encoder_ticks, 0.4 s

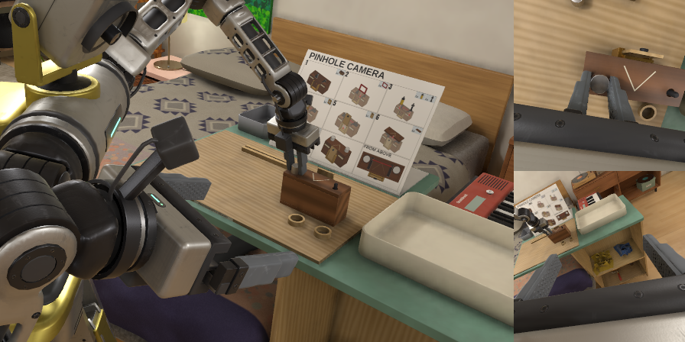R joints -11 62 75 120 -56 90 -6, 290 -367 410, 68 66 -33, 65 -74 -15, 110. L joints -40 134 11 108 -87 46 93, 448 392 108, 22 23 -95, 74 -67 0, 23. Torso joints 447. Base. Camera 271 -811 684, 6 89 -44, 100 -3 9
1918,2749,2905,3410,1413,3076,1980,110,1591,3578,2175,3277,1054,2574,3110,23,447,0,0,2048

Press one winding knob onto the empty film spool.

1918,2751,2906,3409,1414,3076,1982,110,1594,3576,2172,3280,1050,2572,3111,0,447,0,0,2048
